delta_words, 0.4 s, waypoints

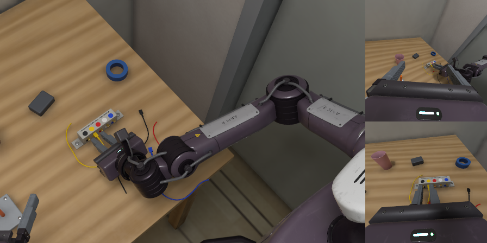R -93 1050 445, -56 54 63, 74 0 67, 16. L -239 830 223, 10 37 92, 97 -23 -1, 110. Camera 1919, 9 90 43, 99 -10 0

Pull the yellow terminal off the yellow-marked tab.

R left 10 down 29 away 24 L right 0 tipaway 0
